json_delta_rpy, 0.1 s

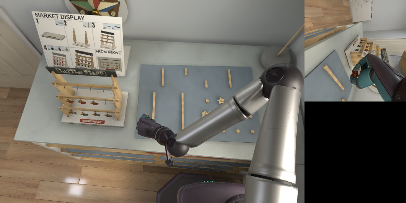R 388 303 114, 69 4 -72, -8 100 -2, 8, tips 15 30 124, 16 62 126, 6 44 67, -10 41 60, -21 41 53. Base. Camera 122 230 988, 38 7 -92, 9 -100 -4

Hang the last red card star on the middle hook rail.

{"arm": {"position": {"x": -0.4, "y": 28.2, "z": 2.0}, "rotation": {"roll": 0.6, "pitch": -3.9, "yaw": -0.7}, "grip": 0.00, "thumb": {"thumb_x": 1.1, "thumb_y": -0.7, "thumb_z": -0.7}, "middle": {"middle_x": 0.1, "middle_y": 1.1, "middle_z": -1.2}, "ring": {"ring_x": 0.1, "ring_y": 0.8, "ring_z": -0.9}}}
